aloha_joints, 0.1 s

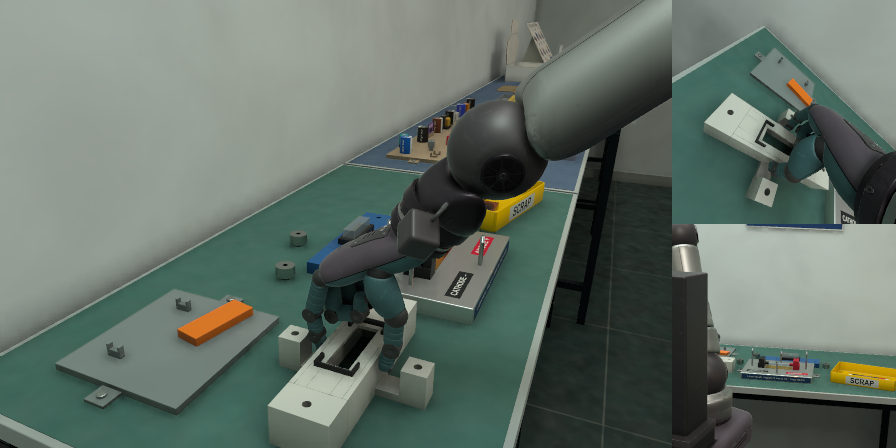R joints -49 26 -25 106 -4 15 24, 530 236 35, 0 0 -100, 98 18 0, 32, tips 15 14 124, 16 79 125, 7 44 66, -10 40 58, -21 40 53. Torso joints 556. Camera 269 613 346, 56 -75 -36, -80 -60 0
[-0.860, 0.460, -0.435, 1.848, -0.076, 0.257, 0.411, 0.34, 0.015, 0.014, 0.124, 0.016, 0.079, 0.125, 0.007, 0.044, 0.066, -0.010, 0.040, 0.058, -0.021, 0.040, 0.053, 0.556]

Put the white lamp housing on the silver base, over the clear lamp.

[-0.861, 0.390, -0.441, 1.819, -0.088, 0.346, 0.393, 0.18, 0.018, 0.044, 0.118, 0.019, 0.050, 0.118, 0.007, 0.044, 0.065, -0.009, 0.041, 0.057, -0.021, 0.041, 0.052, 0.556]
